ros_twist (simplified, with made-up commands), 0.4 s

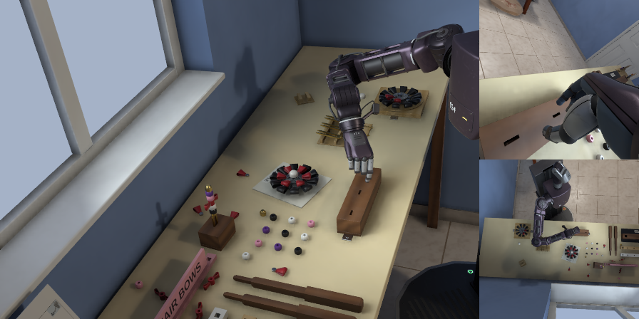R 365 -14 87, 0 0 -100, 2 100 0, 23, tips 12 14 104, 12 64 105, 6 36 63, -8 34 55, -18 33 50. Base. Camera 807 1192 1021, -9 -83 -55, -97 19 -13

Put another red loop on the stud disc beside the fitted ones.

twist: {linear: {x: 0.004, y: 0.002, z: -0.002}, angular: {x: -0.01, y: 0.00, z: 0.00}}
gripper: {position: 0.023}
thumb: {thumb_x: 0.000, thumb_y: 0.000, thumb_z: 0.000}
index: {index_x: 0.000, index_y: 0.000, index_z: 0.000}
middle: {middle_x: 0.000, middle_y: 0.000, middle_z: 0.000}
ring: {ring_x: 0.000, ring_y: 0.000, ring_z: 0.000}
little: {little_x: 0.000, little_y: 0.000, little_z: 0.000}
cmd_vel: {linear: {x: 0.185, y: 0.175}, angular: {z: -0.438}}
